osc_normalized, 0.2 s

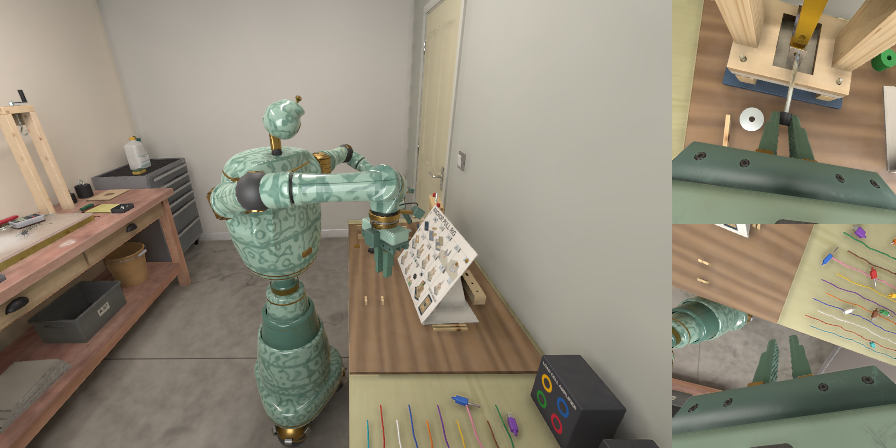R 586 -231 353, 0 0 -100, 91 -41 0, 17. L 332 606 100, 46 21 -86, 41 -91 0, 14. Base. Camera 858 -812 765, -52 75 -41, 83 55 -5

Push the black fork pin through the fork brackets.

[0.000, 0.000, 0.000, 0.000, 0.000, 0.000, 0.69, 0.010, 0.002, 0.004, 0.000, 0.000, 0.000, 1.00, 0.000, 0.000, 0.000]
